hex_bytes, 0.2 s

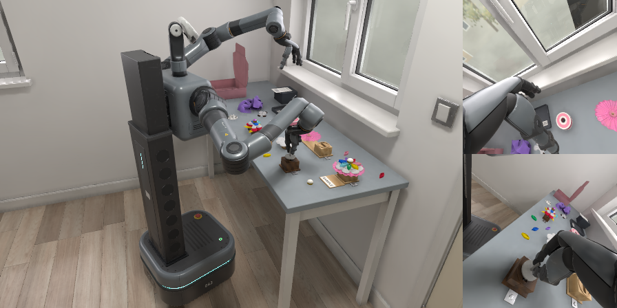R 244 672 1214, -1 100 -1, -29 1 96, 0, tips 16 36 123, 24 53 125, 6 45 65, -13 42 58. L 282 409 1595, 0 100 0, -81 0 -59, 96, tips 17 13 122, 29 -106 123, 6 -107 125, -18 -107 121. Base. Camera 757, -1 49 87, 100 1 0

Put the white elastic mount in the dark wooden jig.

7FC800819800800800FFF8148037FD800800800800800800800800800800800800800800800000800800800800800800800800800800800800800800800
